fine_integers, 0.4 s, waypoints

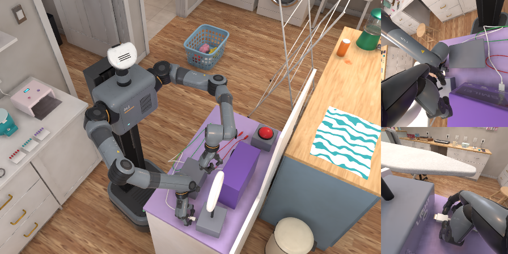R 606 -134 851, 43 22 -88, 24 -96 -13, 4, tips 15 31 107, 25 59 109, 6 44 67, -13 40 60. L 593 37 1117, 48 27 -84, 39 79 48, 16, tips 17 -24 107, 26 -68 109, 6 -44 75, -13 -40 67. Base. Camera 1042 -641 2421, -42 47 -78, 74 67 1
60600,-13445,85061,-28632,-3041,-6876,394,1537,3125,10687,2503,5908,10923,560,4429,6700,-1326,4036,5979,59330,3689,111713,7101,25790,5619,1575,1711,-2366,10704,2590,-6815,10896,560,-4367,7510,-1309,-4009,6666,0,0,0

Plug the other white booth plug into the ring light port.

60645,-13534,84814,-28653,-3039,-6842,0,3128,5375,9448,2306,3623,9295,560,4428,6495,-1322,4030,5837,59394,3689,111639,7160,25759,5629,1581,1706,-2386,10703,2567,-6878,10843,560,-4367,7522,-1270,-4017,6726,0,0,-1
